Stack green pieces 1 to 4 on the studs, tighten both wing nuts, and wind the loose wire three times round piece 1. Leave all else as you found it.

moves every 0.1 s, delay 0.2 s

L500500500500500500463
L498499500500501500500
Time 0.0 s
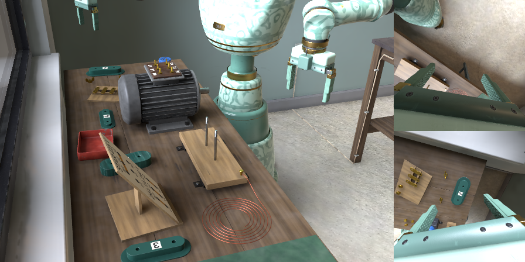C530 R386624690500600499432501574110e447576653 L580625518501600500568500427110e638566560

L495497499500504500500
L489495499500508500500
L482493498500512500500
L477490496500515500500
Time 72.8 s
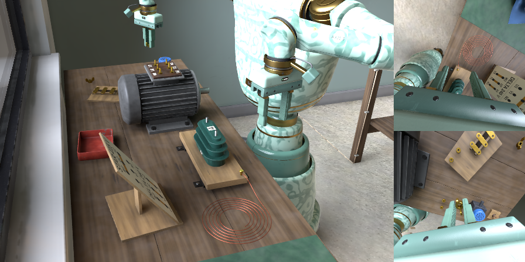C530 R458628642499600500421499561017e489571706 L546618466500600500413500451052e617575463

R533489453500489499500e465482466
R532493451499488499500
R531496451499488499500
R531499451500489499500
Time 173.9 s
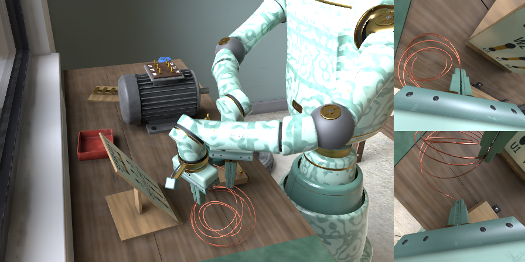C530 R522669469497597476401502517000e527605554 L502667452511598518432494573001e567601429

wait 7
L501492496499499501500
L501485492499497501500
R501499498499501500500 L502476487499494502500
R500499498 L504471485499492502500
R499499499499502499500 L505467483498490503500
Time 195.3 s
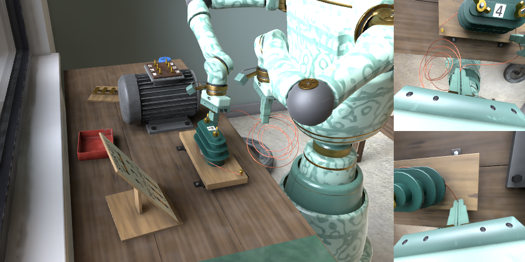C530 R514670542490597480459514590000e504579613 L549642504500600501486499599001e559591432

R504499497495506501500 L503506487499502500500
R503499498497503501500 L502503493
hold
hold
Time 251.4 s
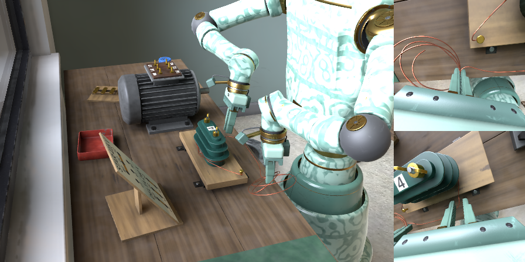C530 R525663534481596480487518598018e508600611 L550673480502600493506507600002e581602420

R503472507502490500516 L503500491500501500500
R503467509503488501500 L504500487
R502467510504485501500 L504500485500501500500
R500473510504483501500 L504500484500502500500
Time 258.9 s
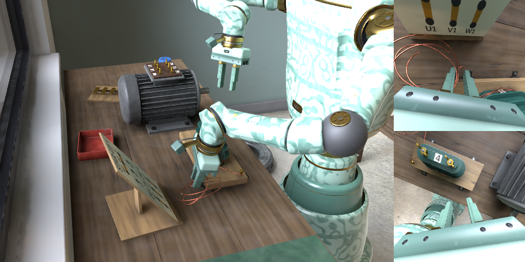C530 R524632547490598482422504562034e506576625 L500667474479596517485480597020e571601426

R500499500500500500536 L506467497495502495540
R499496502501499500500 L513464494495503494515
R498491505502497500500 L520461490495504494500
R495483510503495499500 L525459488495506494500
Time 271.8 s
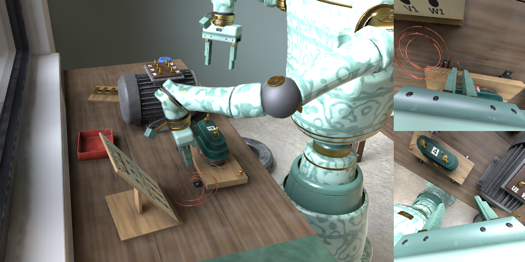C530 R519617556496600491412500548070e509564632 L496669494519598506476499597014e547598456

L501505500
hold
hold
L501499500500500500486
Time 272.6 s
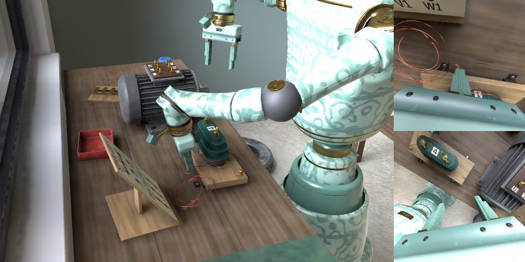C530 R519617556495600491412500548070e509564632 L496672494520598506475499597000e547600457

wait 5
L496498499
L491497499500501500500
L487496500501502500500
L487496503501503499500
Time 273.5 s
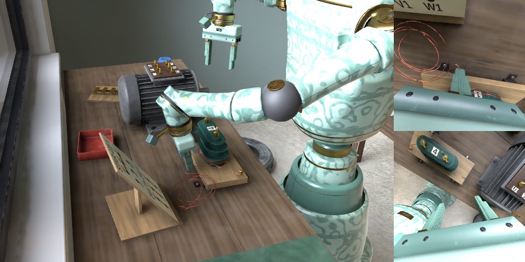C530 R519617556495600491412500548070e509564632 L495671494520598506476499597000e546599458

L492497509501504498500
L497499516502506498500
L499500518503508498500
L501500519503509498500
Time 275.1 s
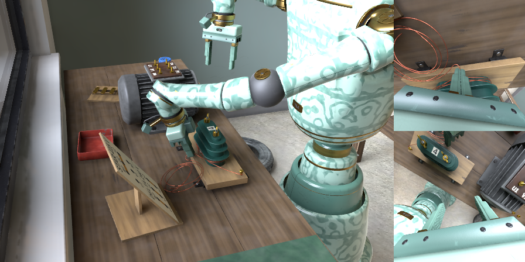C530 R519617556495600491412500548070e509564632 L497670510535593509508487599008e542601477

hold
hold
L500499500
L499495499
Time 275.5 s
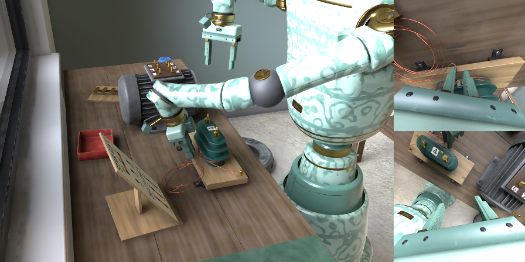C530 R519617556495600491412500548070e509564632 L497670510534593510508487599018e542601476

L497490499500500501500
L495484498
L494480498500500501500
L494483498
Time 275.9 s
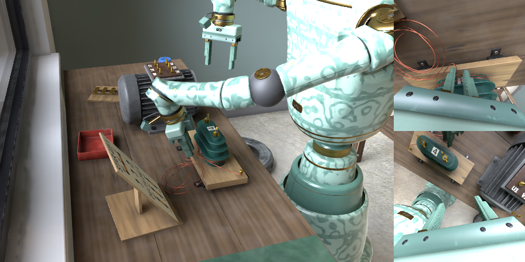C530 R519617556495600491412500548070e509564632 L496667510534594510508487599018e542599475

L496488499500500501500e496490498
L497492500e497493498
hold
L500500500
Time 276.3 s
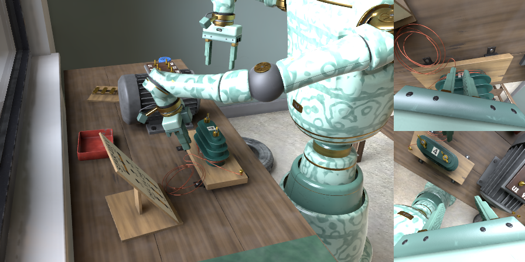C530 R519617556495600491412500548070e509564632 L494661509533594510508487599018e541595474

hold
hold
L500494500499499501532
L499486499499499502500
L499475497499499503500
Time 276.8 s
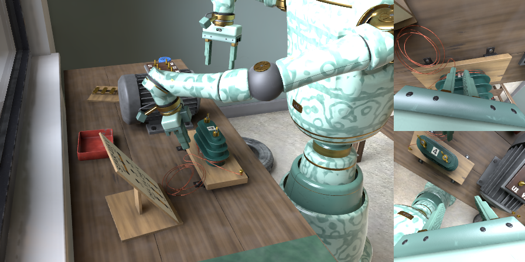C530 R519617556496600491412500548070e509564632 L494660509532594509508488599032e541595473

L498465496498498505500
L497456495497497506500
L498452494497497506520
L502452490497497506500
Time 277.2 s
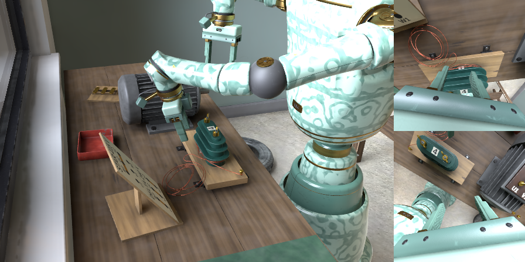C530 R519617556496600491412500548070e509564632 L492646507525597507506491599050e540588465

L508456485497497507500e507470469
L517464477498497506500
L526472471498496505500
L531479467498496505500
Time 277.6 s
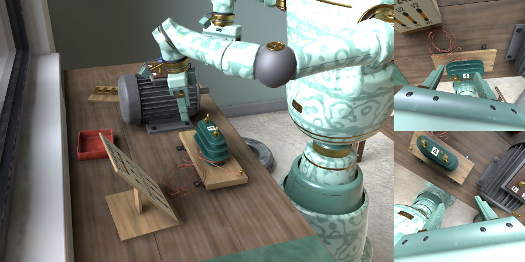C530 R519617556496600491412500548070e509564632 L495628501514599504502496600070e543576452

L532483466498497505500
L533484465498497504500
L533484466498497503500
L531485468499497503500
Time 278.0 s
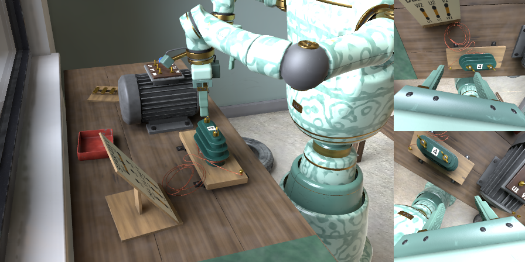C530 R519617556496600491412500548070e509564632 L508620487505600502497498600070e555571433

L527488472499498503500
L520491479499498502500
L512495487499499501500
L505497494
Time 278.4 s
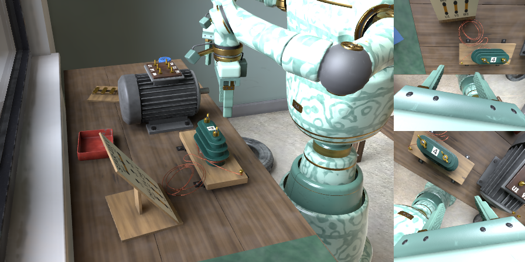C530 R519617556496600491412500548070e509564632 L519614475500600501493499600070e568567421

L502499498
hold
hold
hold
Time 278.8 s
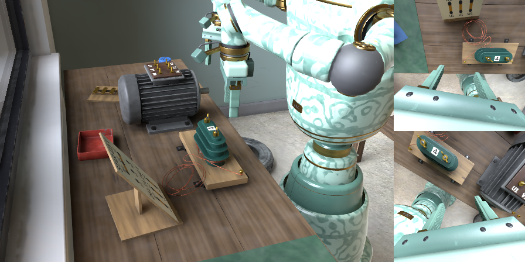C530 R519617556496600491412500548070e509564632 L521614473500600500493500600070e570567420

hold
hold
hold
hold
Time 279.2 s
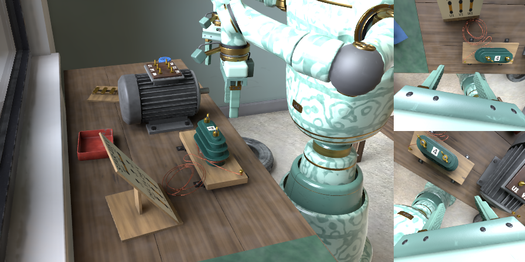C530 R519617556495600491412500548070e509564632 L521614473500600500493500600070e570567420

hold
hold
hold
hold
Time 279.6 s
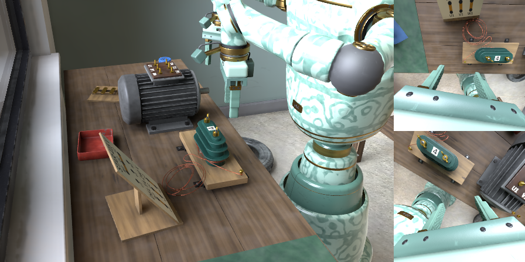C530 R519617556495600491412500548070e509564632 L521614473500600500493500600070e570567420

done
